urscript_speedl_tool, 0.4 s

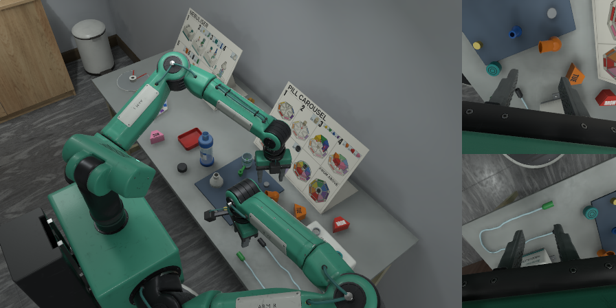R 38 1038 572, 0 100 1, -38 -1 92, 43. L 140 1067 806, 0 100 -1, 100 0 9, 60. Base. Camera 1239, 1 76 65, 100 -1 0

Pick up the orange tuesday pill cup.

speedl(in_tool([-0.001, -0.001, 0.000, 0.00, 0.00, 0.00]), a=5) # right
rq_move(155) # right
speedl(in_tool([-0.095, 0.196, 0.174, 0.00, -0.01, 0.16]), a=5) # left
rq_move(116) # left
set_base([0.000, 0.001, 0.002])
